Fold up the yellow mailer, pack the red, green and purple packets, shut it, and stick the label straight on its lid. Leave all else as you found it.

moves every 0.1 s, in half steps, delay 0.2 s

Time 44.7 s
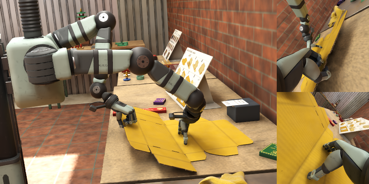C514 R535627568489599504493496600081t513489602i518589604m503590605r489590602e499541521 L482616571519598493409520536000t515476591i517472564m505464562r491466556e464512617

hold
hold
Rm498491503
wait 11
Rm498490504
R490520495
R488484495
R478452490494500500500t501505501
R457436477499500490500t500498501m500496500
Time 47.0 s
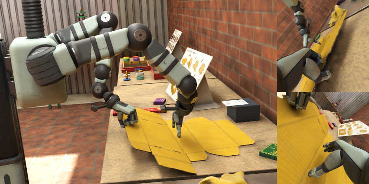C514 R527617562494600503493497600081t513492604i518589604m502583608r489590602e495519527 L483616571519598493409520535000t514476591i517472564m505464562r491466556e464512617

R419514485 L499502501
R452530492 L492506500
R482540498 L486514499
R492544500 L485530498
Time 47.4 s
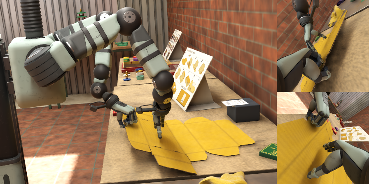C514 R509615555500600503494497600081t513490603i518589604m504589606r489590602e489509532 L482617571519598493409520536000t514476591i517472564m505464562r491466556e464512617

R490542498 L483544496
R490540498 L487546498
R493540498 L490536498
R496540498 L493518498
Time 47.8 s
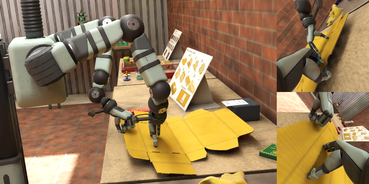C514 R506624555500600503493497600081t513489603i518589604m504590605r489590602e492516533 L479623571519598493409520536000t514477591i517472564m505464562r491466556e466519615

R497536497 L496500498
R496530496t499503501m499501500 L503480500
R497530494t499504501m499501501 L510468502
L514464504
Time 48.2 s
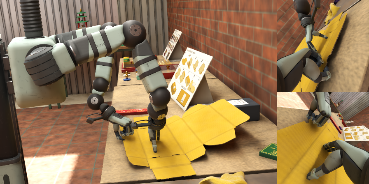C514 R506628555501600504493496600081t513487602i518589604m504589605r489590602e493520532 L478628570519598493409520536000t514477592i517472564m505464562r491466556e468524612

Rt500506501 L515466502
L518470502
Rt499507502 L518476502
Rt500507502m499501502
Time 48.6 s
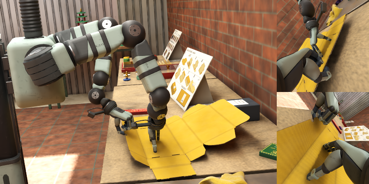C514 R506628555501600503493497600081t513487602i518589604m504589604r489590602e493520532 L480622571519598492409520536000t515478593i517472564m505464562r491466556e466518616

Rt500509502
hold
Rm499501502
Rt499507501
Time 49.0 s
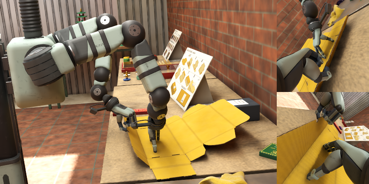C514 R506628555501600503493497600081t513487602i518589604m504589604r489590602e493520532 L482619571519598492409520536000t515478593i517472564m505464562r491466556e465515617

hold
Rt499505501
hold
Rm498499502
hold
R497532497
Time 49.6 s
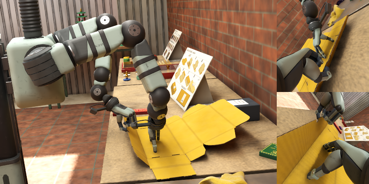C514 R506628555501600503493497600081t513488602i518589604m504591605r489590602e493520532 L482619571519598493409520536000t515478593i517472564m505464562r491466556e465515617

Rt499506501
hold
hold
hold
Rt499506501
Rm498499501
Rt499507501
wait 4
Rm499498501
hold
hold
Rt498507502
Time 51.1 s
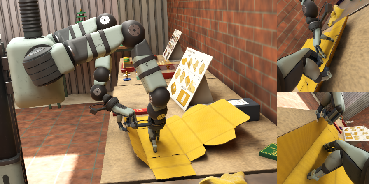C514 R506628555501600503493497600081t513488602i518589604m503591605r489590602e493520532 L482619571519598493409520536000t515478593i517472564m505464562r491466556e465515617

Rm499498502
hold
Rm499498502
hold
Rt498507501m499499502
hold
Rm499499503
hold
Rt499507502
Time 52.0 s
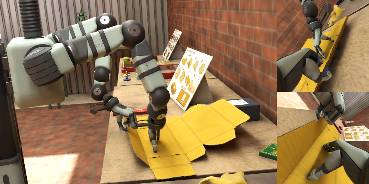C514 R506628555501600503493497600081t512488602i518589604m503590605r489590602e493520532 L482619571519598493409520535000t515478592i517472564m505464562r491466556e465515617

Rm499497502 Le498514534
Le496536571
Le492550583
Rt498507501 Le486556580
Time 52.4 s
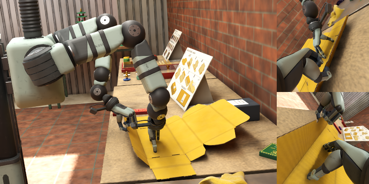C514 R506628555501600504493496600081t512488602i518589604m503590606r489590602e493520532 L482619571519598493409520536000t515478592i517472564m505464562r491466556e465516620

Rm499499501 Le479560575
Le478562565
Le474564558
Le470568554
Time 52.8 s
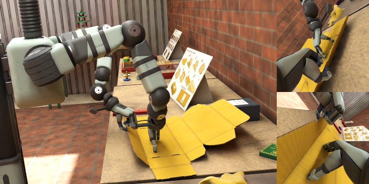C514 R506628555501600504493496600081t512488602i518589604m503590606r489590602e493520532 L482619571519598493409521536000t515478592i517472564m505464562r491466556e462529637

L500502500e469568547
Le467568541
Rt499507502 Le464568535
Le460568528
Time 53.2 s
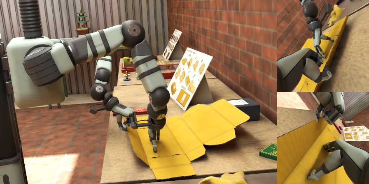C514 R506628555501600504493497600081t512488602i518589604m503590605r489590602e493520532 L482619571519598493409521535000t515478592i517472564m505464562r491466556e456544648

L496508498e465560521
L480528496e474542513
L468536494e488522505
Rt499507501 L465510500499502499500e497498506
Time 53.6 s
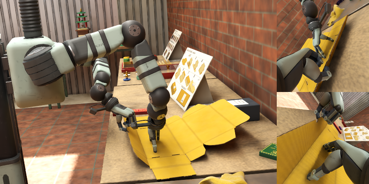C514 R506628555501600504493496600081t513487602i518589604m503589605r489590602e493520532 L482619571519598493409521535000t515478592i517472564m505464562r491466556e447558654

L469480501496502496500e504476507
L489478499493502493500e522464491
L514486506495502488500e534462478
L525492513496500487500
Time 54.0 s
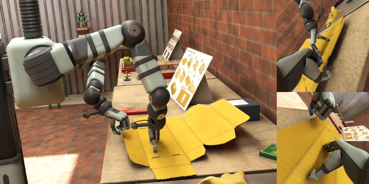C514 R506628555501600504493496600081t513487602i518589604m503590605r489590602e493520532 L475622570520598492409522536000t514476591i517472564m505464562r491466556e446559656

L528494513495500486500
Rt498506501 L532500509491500478500e493544490
L536510508489500473500
L527520506493498480500
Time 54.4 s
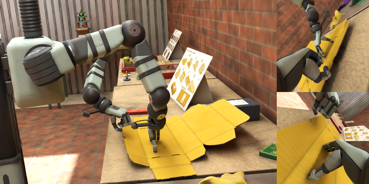C514 R506628555501600503493497600081t513488602i518589604m503590605r489590602e493520532 L478619572529595488412532536000t514476591i517472564m505464562r491466556e450554652

L513528502
L506530500
Rm499497502 L503532500499500499500
L503534500
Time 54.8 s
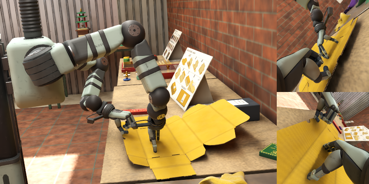C514 R506628555501600504493497600081t513488602i518589604m503590605r489590602e493520532 L483622573542589483417545533000t514476591i517472564m505464562r491466556e448564650

L503532500
L503522500
hold
hold
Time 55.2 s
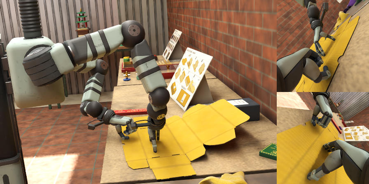C514 R506628555501600504493497600081t512488602i518589604m503590605r489590602e493520532 L483628573543589482417546533000t514475590i517472564m505464562r491466556e448568649

hold
Rt500506501 L506516500
L506518500
L504520502
Rm500496502
L507520502
hold
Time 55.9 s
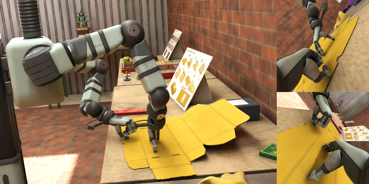C514 R506628555501600504493497600081t512488602i518589604m503590605r489590602e493520532 L482628573542589483417545533000t513473589i517472564m505464562r491466556e448567649

Rm501496502
hold
Rt501507502 L507522502
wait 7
Rt501507501
Rm501496503
R499526496t501506501
R499512499
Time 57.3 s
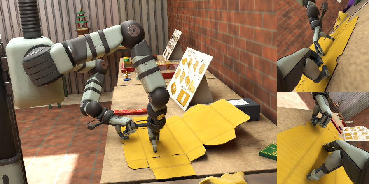C514 R506628555501600504493496600081t512488602i518589604m503590605r489590602e493520532 L482628573541589483417545533000t513473589i517472564m505464562r491466556e448567649

R499494499m501495502
R500478500
R510462496500504500500t500499501m500499499
R539446486500518500500t500497501m499502498 L504520502
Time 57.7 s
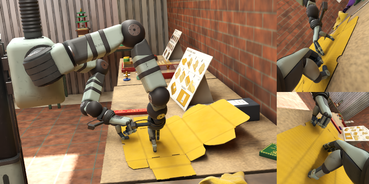C514 R505627555500600503493497600081t513492603i518589604m504588607r489590602e493519532 L483628573541590483417544533000t513473589i517472564m505464562r491466556e448567649

R569436478501530501500t500497500m499503498
R582434474503536500500
R582436474501536499500
R582434474501536499500m500501500 L503522500
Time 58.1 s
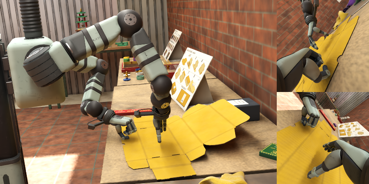C514 R514616552501600504506496600081t513490603i518589604m503588606r489590602e491510529 L483628573541590483417544533000t514474589i517472564m505464562r491466556e448567649

R581436476503536500500
R582434474503536500500
R582440477501536499500
R583448484501538499500
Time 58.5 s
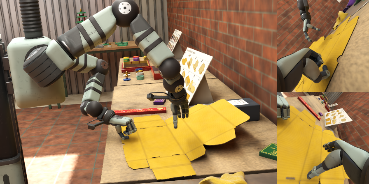C514 R532601547502600505533495594081t513489603i518589604m503590605r489590602e489501522 L483628573541590483417545533000t514473589i517472564m505464562r491466556e448567649

R581464494501538499500
R582486507501538499500
R580510520501536499500
R579528531500538497500
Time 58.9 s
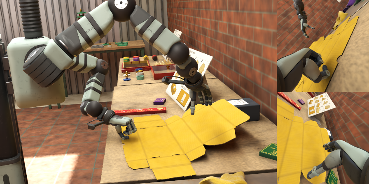C514 R548590544504600506556493583081t513490603i518589604m503590605r489590602e488498519 L483628573541590483417544533000t513473589i517472564m505464562r491466556e448567649

R579538537500538497500
R579542539500538497500
R579542539500538497500
R579544539502538496500
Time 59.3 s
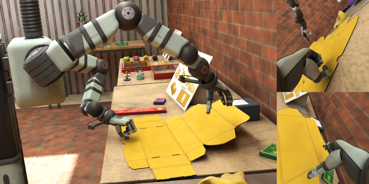C514 R568593550506600505579492561081t513490603i518589604m503590605r489590602e491507524 L483628573541590483417544533000t513473589i517472564m505464562r491466556e448567649

R569542535502534496500
R536540519500518497500
R508536506
R499534499 L504520502
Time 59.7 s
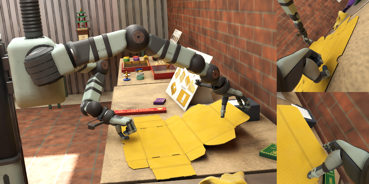C514 R584602559509599504592490537081t513490603i518589604m503590605r489590602e496526529 L483628573541590483417544533000t514473589i517472564m505464562r491466556e448567649

R493530498500500500500
R483522496
R470502497
R458464495499496501500i500495502
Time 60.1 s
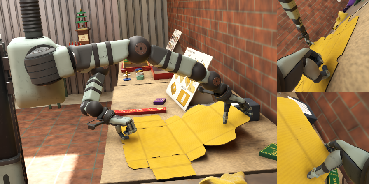C514 R585608559510599504593489535081t513490603i518590604m503590605r489590602e496533529 L483628573541590483417544533000t514473589i517472564m505464562r491466556e448567649

R449436492498490504500i501491504
R447432486498478507500i502487505
R450438480497468508500i502485506 L503520500
R450446478495464510500i502483507
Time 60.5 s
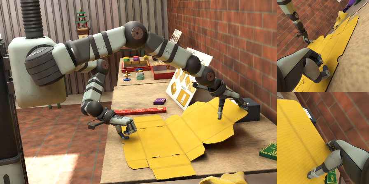C514 R579600558511599504592488536081t513490603i516598600m503591605r489590602e493518531 L483628573541590483417544533000t514474589i517472564m505464562r491466556e448567649

R450452478495462510500i503481507e486456478
R447454478494460511500i503478508
R445460477494460511500i503478508
R442464477492460510500i503477507
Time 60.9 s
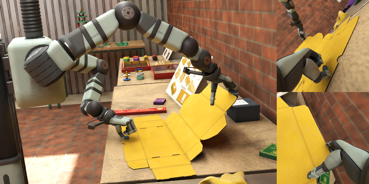C514 R570585554507600504581492558081t513489603i516598600m503590605r489590602e489504526 L483628573541590483417544533000t514474589i517472564m505464562r491466556e448567649

R447476478492466510500i503478506
R465498483494480508500i503480505
Ri503484504
Ri503489503
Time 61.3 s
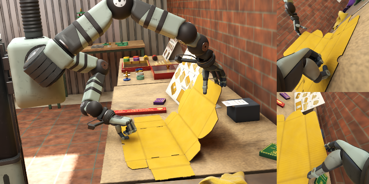C514 R562574550504600503566495575081t513490603i516589604m503590605r489590602e485495521 L483628573541590483417544533000t514474589i517472564m505464562r491466556e448567649

R500504500i501501500
Ri501506499
Ri501510498
R494496497500496500500i501511498
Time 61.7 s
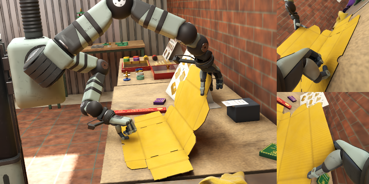C514 R558575549501600501561499579079t513490603i519572608m503590605r489590602e486496520 L483628573541590483417544533000t514474589i517472564m505464562r491466556e448567649

R475482490499482501500i500512497
R457468482499470501500i500511497
R447466480499464501500i499509497
R444472480499464501500i498506498
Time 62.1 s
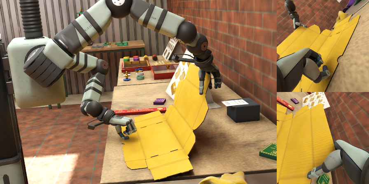C514 R557574548501600500559499581081t513490603i520581607m503590605r489590602e485494519 L483628573541590483417544533000t514474589i517472564m505464562r491466556e448567649

R444480480501464501500
R446484482501464501500i498501499
R447488483500464500500
R446492484500464500500i499500500
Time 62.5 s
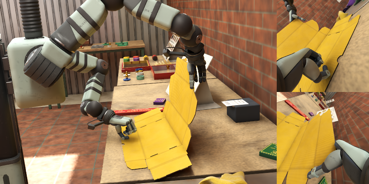C514 R544567544500600500532500595081t513490603i518591603m503590605r489590602e481488515 L483628573541590483417544533000t514474589i517472564m505464562r491466556e448567649

R447496486501464501500
R447502486501464501500i500502499
R444506486500466503500
R437510487498470504500i501500500e488486495
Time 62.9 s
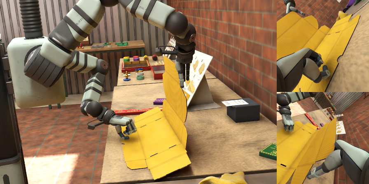C514 R532565540500600500505500600081t513489603i517590604m503590605r489590602e479485513 L483628573541590483417544533000t514474589i517472564m505464562r491466556e448567649

R426518489500480508500
R416526487499486514500
R413536487498490515500i502501500
R417542489498490515500
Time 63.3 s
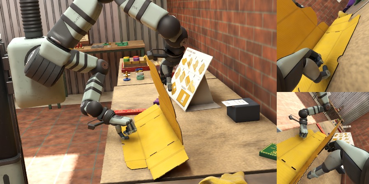C514 R517567537497600500484500599081t513490603i516589604m503590605r489590602e476482513 L483628573541590483417544533000t514474589i517472564m505464562r491466556e448567649

R420550489499490517500i503500500
R434554498498492515500
R467548532498494510500
R502538568500496506500i501499500
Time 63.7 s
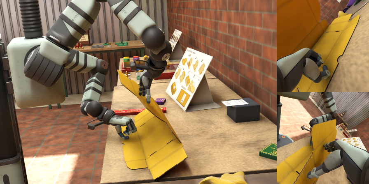C514 R498576535485599498476499597081t513490603i517591604m503590605r489590602e475482518 L483628573541590483417545533000t514473589i517472564m505464562r491466556e448567649

R517534584
R521536580
R532546565500500500500
R544556555
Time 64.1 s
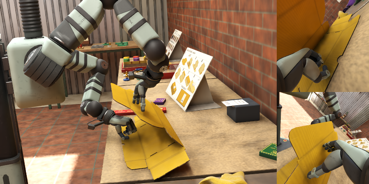C514 R495585547480598497473498596081t513489603i519589604m503590605r489590602e479489525 L483628573541590483417544533000t514474589i517472564m505464562r491466556e448567649

R550562546i499500501
R552564542500502500500
R550564538499506496500
R551568535499512490500
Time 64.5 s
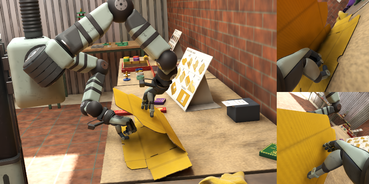C514 R502595559479598496473498596081t513490603i519589604m503590605r489590602e486501529 L483628573541590483417545533000t514473589i517472564m505464562r491466556e448567649

R551570532499520484500
R541568525498526483500
R509550510497524484500i500498500
R480534499498518489500
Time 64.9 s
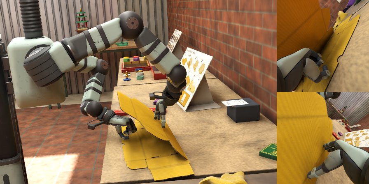C514 R515611569485599498482499598081t513490603i518590604m503590605r489590602e492514531 L483628573541590483417544533000t514473589i517472564m505464562r491466556e448567649

R475528493499510493500
R478534490i502497501
R481540491t507502502i502494503
R481544491t510503502i503492503
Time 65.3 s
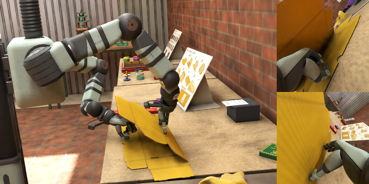C514 R515617571494600500496500600081t507488602i515590603m503590605r489590602e491514534 L483628573541589483417545533000t514473589i517472564m505464562r491466556e448567649

R481540491t512505503i504490503
Rt515507504i506489504
Rt517508504i506487504
Rt518509504i507486504
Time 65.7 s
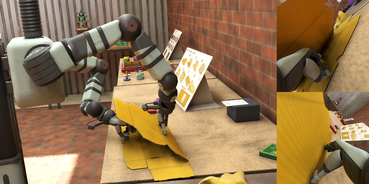C514 R515619571495600501496499600081t504485600i512592602m503590605r489590602e491515535 L483628573541589483417545533000t514473589i517472564m505464562r491466556e448567649

Rt519510505i507485505
Rt521512505i507483505
Rt521513505i507483505
Rt521513505
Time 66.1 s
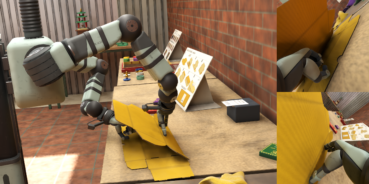C514 R515619571495600501496499600081t506485601i514592603m503590605r489590602e491515535 L483628573541590483417545533000t514473589i517472564m505464562r491466556e448567649

Rt521514505i507483505
R479530489t522515505i507482505 L504522502
R476530489t522516504i507482504
R476534489t522517504i507482504
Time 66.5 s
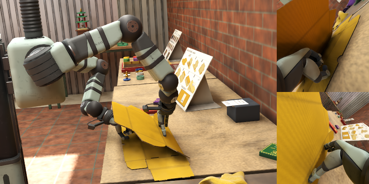C514 R515620571495600501495499600081t508485601i516592603m503590605r489590602e491516535 L483628573541590483417544533000t514473589i517472564m505464562r491466556e448567649

Rt522518504i507482504
Rt522519504
Rt522520504
R474532489t523521504i506482505
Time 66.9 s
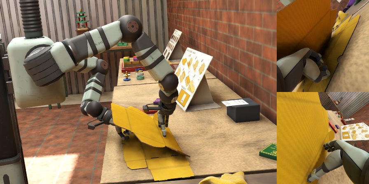C514 R515620571496600500495500600081t510485601i518592603m503590605r489590602e491516535 L483628573541590483417544533000t514473589i517472564m505464562r491466556e448567649

Rt523522504
hold
Rt523523504
Rt524523503
